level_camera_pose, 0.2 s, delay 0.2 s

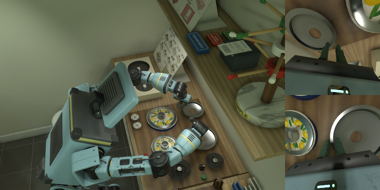R 211 1362 968, -17 94 31, 89 1 46, 22. L 207 1358 1273, 19 94 29, -85 1 53, 22. Base. Camera 1420, -4 70 71, 100 6 0
R553841492483594531589501546022 L552840568519594529415501553022 B500500500

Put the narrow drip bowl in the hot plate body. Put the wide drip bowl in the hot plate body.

R553841491484594531589500546022
